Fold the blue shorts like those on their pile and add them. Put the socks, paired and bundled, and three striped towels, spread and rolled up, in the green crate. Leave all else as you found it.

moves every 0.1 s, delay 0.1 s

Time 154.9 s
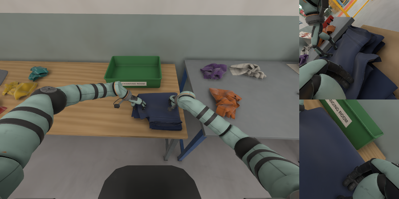C551 R534649358500600500478500598019t513524604i518554605m504556605e588606279 L482651355509600500400509499036t512485605i518437605m503437605e418572307 E500548

Lm500499500
hold
Rt500498501
hold
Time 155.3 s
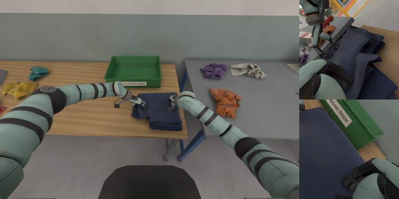C551 R534650358500600500478500598019t513524604i518554605m504556605e588606279 L482651355509600500400509499036t512485605i518437605m503437605e418571307 E500548

hold
hold
L500500499
hold
hold
L500500499
Li500500501m500499501
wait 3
Lt500497500i500505500m500502501
Lt500494500i500508500m500505500
Lm500506500
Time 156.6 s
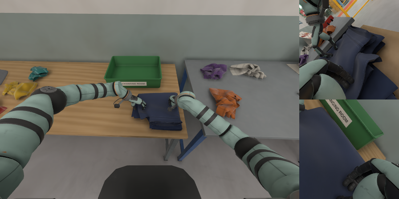C551 R534650358500600500478500598019t513523604i518554605m504556605e588606279 L482651355509600500400509499035t512485605i518437606m503437606e418572307 E500548

L499501499t500494499i500509499m500506499
Lt500495500i500510499m500506500
Lt500495500i500505499m500505500
Lm500505500
